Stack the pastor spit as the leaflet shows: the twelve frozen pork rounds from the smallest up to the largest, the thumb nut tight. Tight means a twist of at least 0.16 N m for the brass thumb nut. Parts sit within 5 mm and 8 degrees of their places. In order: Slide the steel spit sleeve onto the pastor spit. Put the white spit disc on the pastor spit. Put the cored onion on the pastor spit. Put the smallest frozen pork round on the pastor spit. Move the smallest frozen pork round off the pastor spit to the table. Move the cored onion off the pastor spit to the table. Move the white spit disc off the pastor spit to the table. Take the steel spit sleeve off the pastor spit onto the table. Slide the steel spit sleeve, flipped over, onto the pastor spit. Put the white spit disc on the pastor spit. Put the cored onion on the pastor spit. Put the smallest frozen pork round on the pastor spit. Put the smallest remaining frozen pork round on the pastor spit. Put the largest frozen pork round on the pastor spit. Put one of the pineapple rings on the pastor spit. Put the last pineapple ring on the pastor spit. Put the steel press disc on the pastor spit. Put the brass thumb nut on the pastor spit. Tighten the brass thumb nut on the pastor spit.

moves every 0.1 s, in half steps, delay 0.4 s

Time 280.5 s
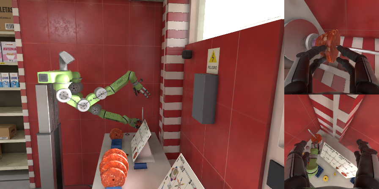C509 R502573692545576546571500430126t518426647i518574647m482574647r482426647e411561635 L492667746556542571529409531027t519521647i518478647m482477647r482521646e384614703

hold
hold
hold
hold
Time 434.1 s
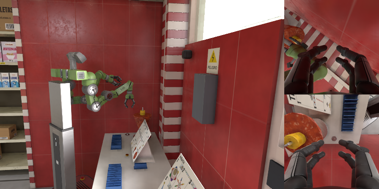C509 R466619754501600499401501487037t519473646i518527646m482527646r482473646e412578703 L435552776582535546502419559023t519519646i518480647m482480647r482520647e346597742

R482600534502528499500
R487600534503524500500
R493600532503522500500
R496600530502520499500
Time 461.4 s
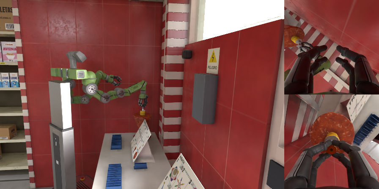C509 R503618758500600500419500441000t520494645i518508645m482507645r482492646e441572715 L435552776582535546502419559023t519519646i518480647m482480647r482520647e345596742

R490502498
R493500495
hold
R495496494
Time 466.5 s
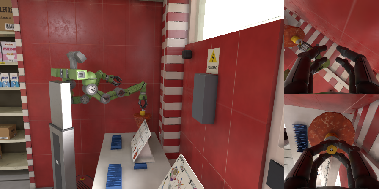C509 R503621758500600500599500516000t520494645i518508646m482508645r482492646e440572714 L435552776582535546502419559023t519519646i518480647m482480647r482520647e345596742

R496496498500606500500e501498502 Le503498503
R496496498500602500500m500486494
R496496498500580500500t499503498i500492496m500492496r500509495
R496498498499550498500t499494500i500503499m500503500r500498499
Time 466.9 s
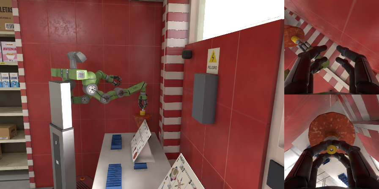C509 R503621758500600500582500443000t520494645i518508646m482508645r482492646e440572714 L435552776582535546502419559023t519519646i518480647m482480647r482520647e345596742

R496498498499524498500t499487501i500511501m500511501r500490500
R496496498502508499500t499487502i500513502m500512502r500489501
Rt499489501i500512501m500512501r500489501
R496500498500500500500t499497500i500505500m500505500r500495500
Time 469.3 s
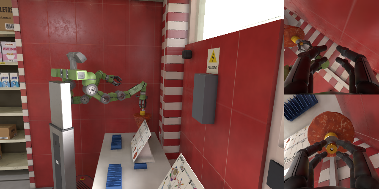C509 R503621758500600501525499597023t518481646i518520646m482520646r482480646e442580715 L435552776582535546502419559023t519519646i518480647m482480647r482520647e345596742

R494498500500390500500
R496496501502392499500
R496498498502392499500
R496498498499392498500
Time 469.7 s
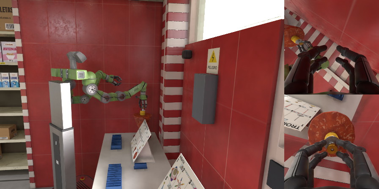C509 R503621758500600501457499590023t518481646i518520646m482520646r482480646e442582715 L436552776582535546502419559023t519519646i518480647m482480647r482520647e345596742

R496496498499392498500
R494498500500390497500
R494498500502390499500
R494498500500392500500
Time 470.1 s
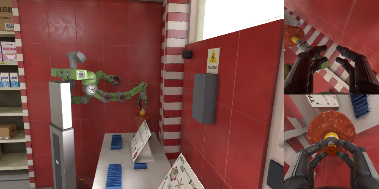C509 R503621758499600501402499521023t518481646i518520646m482520646r482480646e443584715 L435552776582535546502419559023t519519646i518480647m482480647r482520647e345596742

R496496498500392500500
R495498497500392497500
R496496498500396497500t500503500i500498500m500498500r500502500
R494500500500420500500t500505500i500495500m500495500r500504500
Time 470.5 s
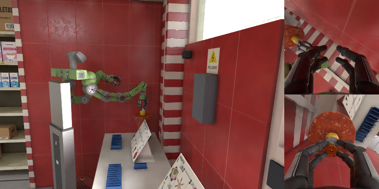C509 R503622758500600500417500444023t518481646i518520646m482520646r482480646e443585716 L435552776582535546502419559023t519519646i518480647m482480647r482520647e345596742

R494502500500448500500t500505500r500504500
R494502500500474500500t500505500i500495500m500495500r500504500
Rt500505500i500495500m500495500r500504500e492482497
Rt500505500i500495500m500495500r500504500e493484495
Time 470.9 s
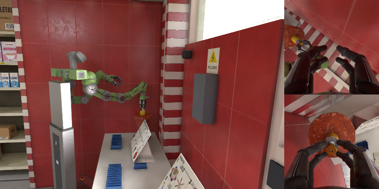C509 R503622758500600500482500402022t518481647i518520646m482520646r482480646e444586716 L435552776582535546502419559023t519519646i518480647m482480647r482520647e345596742

R495498497t500505500i500495500m500501500r500505500
Rt500505500i500495500m500501500r500499500
R495498497500508500500t500499500i500495500r500499500
R495498497500546500500i500495500
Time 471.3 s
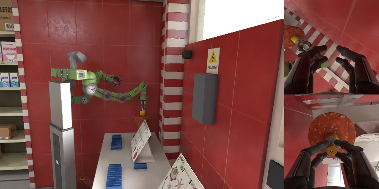C509 R503622758500600500506500400010t518488647i518514647m482514647r482485646e444586717 L435552776582535546502419559023t519519646i518480647m482480647r482520647e345596742

R495498497500586500500t500504498i500496498m500495498r500505498
R494498500500604500500t500510496i500491495m500488495r500512495
R494496500500608500500t500513495i500487493m500483493r500518493
R494496500500610500500t500512495i500486493m500483493r500517493
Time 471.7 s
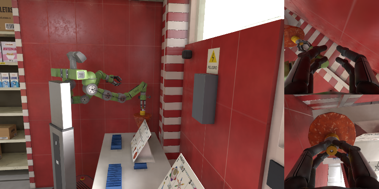C509 R503622758500600500504500400001t519491647i518509647m482515647r482486647e444587716 L435552776582535546502419559023t519519646i518480647m482480647r482520647e345596742

R494496500500610500500
R494494500500608500500
R494494500500608500500
R494494500500610500500
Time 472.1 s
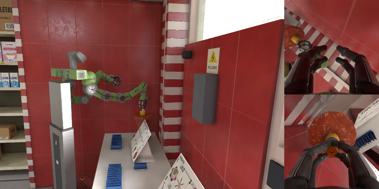C509 R503623758500600500439500421000t519494646i518506646m482513646r482489646e443586716 L436552776582535546502419559023t519519646i518480647m482480647r482520647e345596742

R494494500501610502500
R496494501501610502500
R497494500500608500500
R497494500500608500500
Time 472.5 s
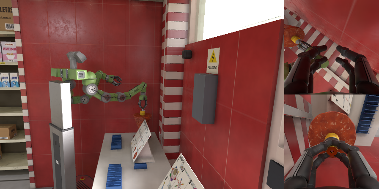C509 R503623758500600500401500490000t519495646i518506646m482512646r482490646e442584716 L436552776582535546502419559023t519519646i518480647m482480647r482520647e345596742

R497494500500610500500
R498494501500610500500
R498494501500610500500
R499494498500608500500
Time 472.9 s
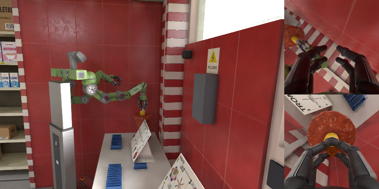C509 R503623758499600501418499557000t519495646i518506646m482512646r482490646e442580715 L435552776582535546502419559023t519519646i518480647m482480647r482520647e345596742

R499494498500608500500
R499494498500610500500e500484500
R499494498500610500500e503494500
R500494497500608500500e503498500
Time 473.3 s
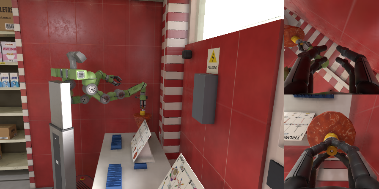C509 R502623758500600501495499600000t519495646i518506646m482511646r482490646e440576714 L435552776582535546502419559023t519519646i518480647m482480647r482520647e345596742

R500494497500608500500e502498499
R499494496500610500500e501498502
R499494496500610500500e501498502
R499494496500610500500e501498502
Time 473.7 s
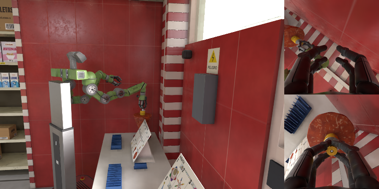C509 R502623758500600500568500573000t519494646i518506646m482511646r482490646e440573714 L435552776582535546502419559023t519519646i518480647m482480647r482520647e345596742

R499494496500608500500e503498503
R497494497500608500500e503498503
R496494495500610500500e503500503
R496494495500610500500e503498503
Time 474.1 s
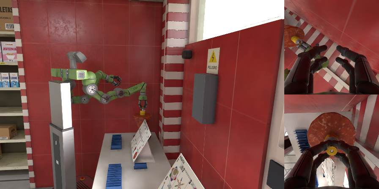C509 R503623759500600501600500501000t519494646i518506646m482511646r482490646e440573714 L435552776582535546502419559023t519519646i518480647m482480647r482520647e345596742

R496494495498604501500t499510495i500487493
R496494495497580500500t499504497i500493496m500491496r500509496e501490502
R496494495499552498500t499494499i500505499m500501499r500499499
R495494497500526500500t500487501i500513501m500507501r500492501
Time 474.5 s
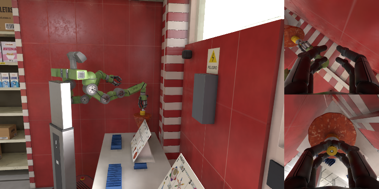C509 R503623759500600501570501429000t519494646i518506646m482511646r482490646e440573714 L436552776582535546502419559023t519519646i518480647m482480647r482520647e345596742

Rt500487501i500515502m500508501r500492501
Rt500490501i500513502m500508501r500492501
Rt500497500i500505500m500504500r500496500
Ri500501500m500501500r500499500
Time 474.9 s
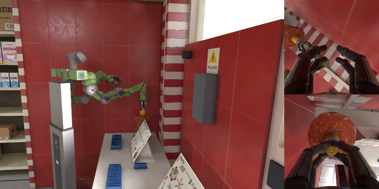C509 R503623758500600500518500402000t519492646i518506645m482512646r482488646e440572714 L436552776582535546502419559023t519519646i518480647m482480647r482520647e345596742

Rt500501500i500499500
Rt500501500r500501500
hold
hold
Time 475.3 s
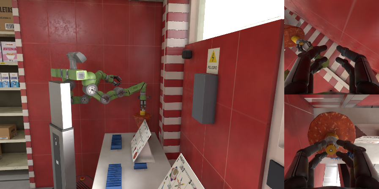C509 R503622758500600500514500401026t519479647i518521647m482520647r482480647e440571714 L435552776582535546502419559023t519519646i518480647m482480647r482520647e345596742

R497498500500456500500
R496498501502410499500
R496498501502392499500
R496498498499392498500
R496498498499390498500
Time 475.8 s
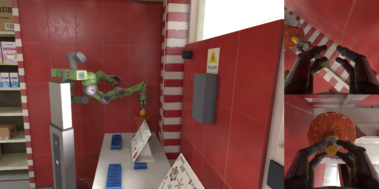C509 R503622758500600500514500401023t519480647i518520647m482520647r482480647e440571714 L435552776582535546502419559023t519519646i518480647m482480647r482520647e345596742

R496498498502390499500
R496498498502392499500
R496498498500392500500
R494498500500392500500
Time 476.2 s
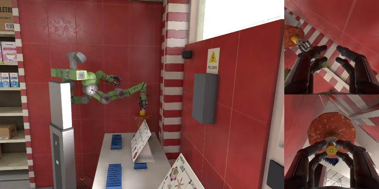C509 R503622758500600500576500435023t519480647i518520647m482520647r482480647e440574714 L435552776582535546502419559023t519519646i518480647m482480647r482520647e345596742

R497498500500390500500
R497498500500390500500
R497496500500392500500
R494498500502392499500
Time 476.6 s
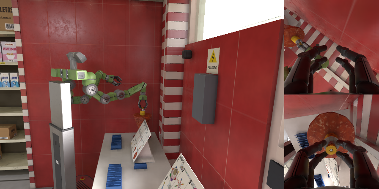C509 R503622758500600501600500500023t519480647i518520647m482520647r482480647e441578714 L435552776582535546502419559023t519519646i518480647m482480647r482520647e345596742

R496496498502392499500
R496498498500392500500
R496496498499390498500
R494498500500390497500
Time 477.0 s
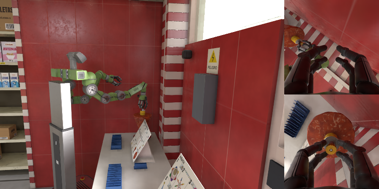C509 R503622758499600501561500579023t519480647i518520647m482520647r482480647e442580715 L435552776582535546502419559023t519519646i518480647m482480647r482520647e345596742

R494498500502392499500
R494498500500392500500
R496496498499392498500e503496503
R494498500500392500500
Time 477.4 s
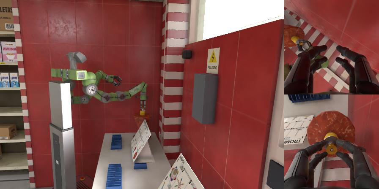C509 R503622758499600500485500599023t519480647i518520647m482520647r482480647e443582716 L435552776582535546502419559023t519519646i518480647m482480647r482520647e345596742

R494498500500392500500e501496502
R496498498502392499500
R496496498502390499500
R496498498502390499500
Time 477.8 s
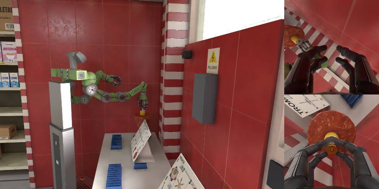C509 R503622758499600500425499566023t519480647i518520647m482520647r482480647e443583716 L435552776582535546502419559023t519519646i518480647m482480647r482520647e345596742

R494496500500392497500
R494498500500392497500
R494496500500392500500
R496496498500392500500
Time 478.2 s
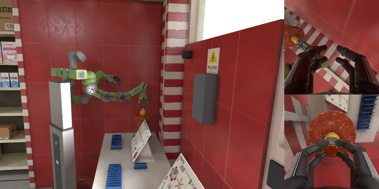C509 R503622758499600500400499491023t519480647i518520647m482520647r482480647e443584716 L435552776582535546502419559023t519519646i518480647m482480647r482520647e344596742

R496498498502396499500t500503500i500497500m500497500r500503500
R495498497502420499500t500505500i500495500m500495500r500505500
R495498497499448498500t500505500i500495500m500495500r500505500
R496498498499474498500t500505500i500495500m500495500r500505500
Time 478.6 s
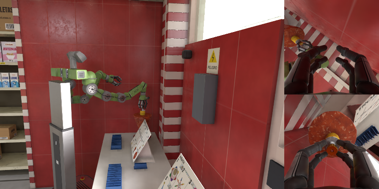C509 R503622759500600500446500416023t519480647i518520647m482520647r482480647e443585716 L435552776582535546502419559023t519519646i518480647m482480647r482520647e344596742

R494496500t500505500i500495500m500495500r500505500
Rt500505500i500495500m500499500r500501500
Rt500505500i500495500m500500499
Rt500505500i500495500
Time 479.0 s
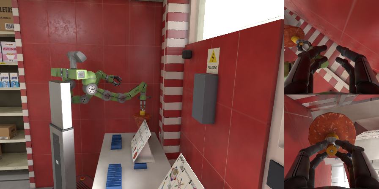C509 R503623758500600500502500400015t519485647i518516647m482516647r482484647e443586716 L435552776582535546502419559023t519519646i518480647m482480647r482520647e344596742

R496498498500508500500t500505500i500494500
R496498498500546500500t500502499i500496498m500495499r500506498
R493496498500586500500t500505496i500491495m500489496r500512495
R493496498500604500500t500509494i500486491m500483493r500517492
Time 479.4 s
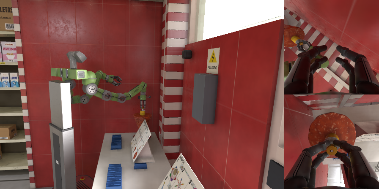C509 R503622758500600500506500400004t519491647i518511647m482515647r482486647e443586716 L435552776582535546502419559023t519519646i518480647m482480647r482520647e344596742

R494496500500608500500t500510495i500486493m500484493r500516493
R494494500500608500500
R494494500500610500500
R494494500500610500500
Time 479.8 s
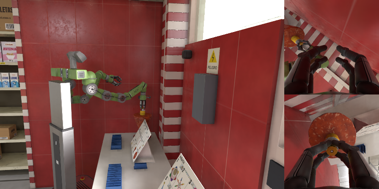C509 R503623758500600500483500401000t519493647i518507647m482515647r482487647e443586716 L435552776582535546502419559023t519519646i518480647m482480647r482520647e344596742

R494494500500610500500
R496494501500608500500
R496494501500608500500
R496494501500608500500
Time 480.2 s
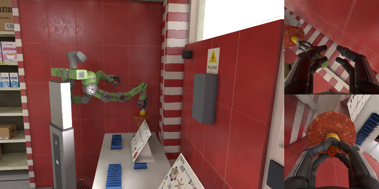C509 R503623758500600500418500443000t519495645i518506645m482512646r482490645e443584716 L436552776582535546502419559023t519519646i518480647m482480647r482520647e344596742

R496494501500610500500
R497494503500610500500
R498494501500608500500
R498494501500608500500
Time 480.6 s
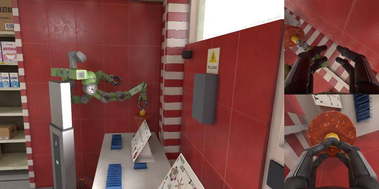C509 R503623758500600500405500530000t519495645i518506646m482512646r482490645e442581715 L435552776582535546502419559023t519519646i518480647m482480647r482520647e344596742

R498494501502610499500
R498494501502610499500
R500494500500610500500e503484500
R500494500500608500500e505494503
